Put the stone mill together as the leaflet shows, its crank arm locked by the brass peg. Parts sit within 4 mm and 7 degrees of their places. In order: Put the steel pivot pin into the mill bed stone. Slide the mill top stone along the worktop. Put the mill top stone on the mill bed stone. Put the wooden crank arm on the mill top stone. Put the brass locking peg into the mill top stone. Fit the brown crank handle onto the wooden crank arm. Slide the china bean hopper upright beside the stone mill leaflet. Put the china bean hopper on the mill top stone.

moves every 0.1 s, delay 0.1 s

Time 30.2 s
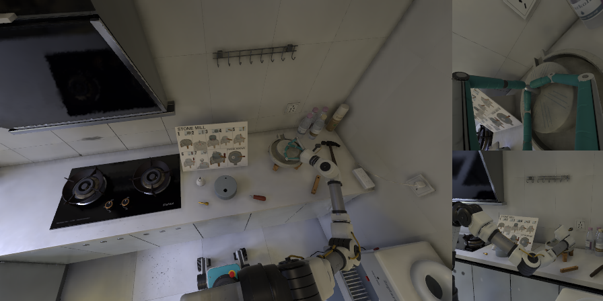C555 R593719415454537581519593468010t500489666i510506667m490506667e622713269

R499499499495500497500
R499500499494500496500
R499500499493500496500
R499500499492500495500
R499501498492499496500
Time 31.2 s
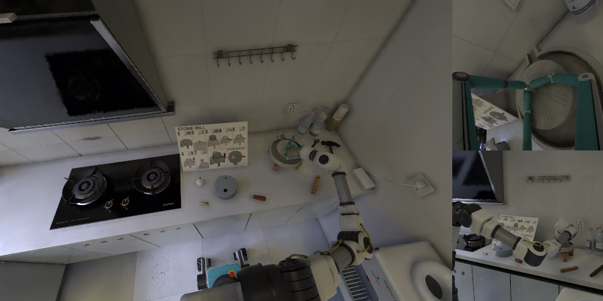C555 R593721415459554574527584454010t500490666i510505667m489505668e629701273

hold
R499499499
hold
Ri495499497
Ri496499498m504500498
R499498499i499500499m502500499
R499497499t500499500i501500500m499500500
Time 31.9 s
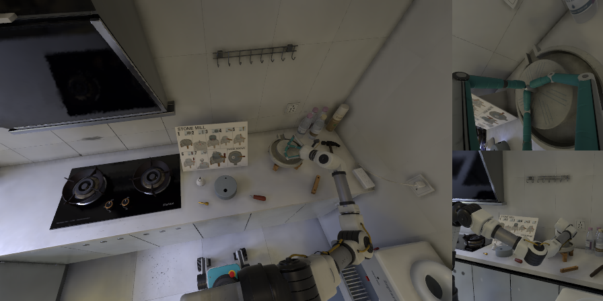C555 R593722415459554573527584453010t500489667i511505667m490505667e629700274

Rt500498500i501501500m499501500
Rt500498500i502501500m498501500
Rt500497500i502501500m498502500
Rt500497500i503502500m497502500
hold
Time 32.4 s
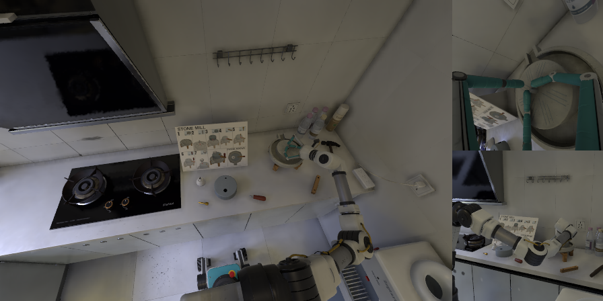C555 R593721415459554573527584453016t500485667i513507667m487506667e629700274

hold
Rm499501500
Rm499501500
Re505491500
Re513477498
R499498498e517466497
Re516464498
